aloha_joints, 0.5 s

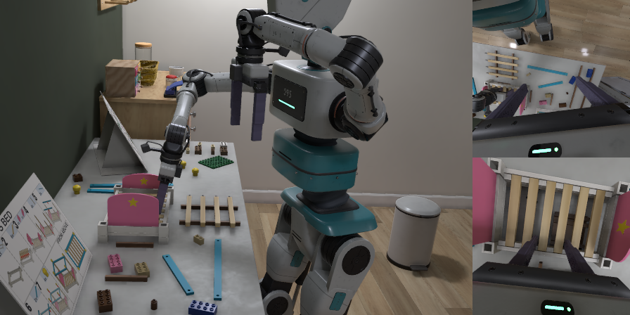R joints 81 43 -107 105 -116 69 87, 474 -210 50, 20 -6 -98, -31 -95 0, 70. L joints 134 40 -98 111 129 -97 71, 340 152 418, 0 0 -100, 0 100 0, 128. Torso joints 388. Base. Camera 840 1294 772, -37 -87 -33, -93 37 6
[2.346, 0.704, -1.714, 1.943, 2.250, -1.700, 1.241, 1.00, 1.414, 0.752, -1.860, 1.825, -2.018, 1.202, 1.523, 0.55, 0.388, 0.000, 0.000, 0.000]

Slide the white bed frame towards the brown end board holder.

[2.346, 0.704, -1.714, 1.943, 2.251, -1.700, 1.241, 1.00, 1.434, 0.759, -1.849, 1.841, -1.995, 1.227, 1.513, 0.55, 0.388, 0.000, 0.000, 0.000]
